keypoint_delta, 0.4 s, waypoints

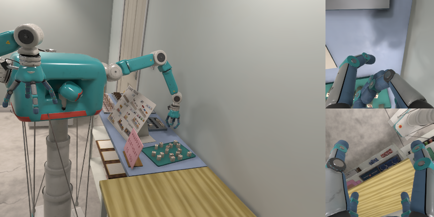R -388 317 763, 0 100 0, 81 0 58, 126, tips 0 -73 123, 72 0 123, 0 72 123, -72 0 123. L 169 678 1559, 0 100 0, 38 0 93, 0, tips 0 -24 80, 20 0 123, 0 5 96, -20 0 123. Base. Camera 759, 5 34 94, 99 -15 0

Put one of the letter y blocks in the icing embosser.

R500500500500500500500500500 L528507399506499496494499505t500500505i500500500m500507489r500500500 B500500500
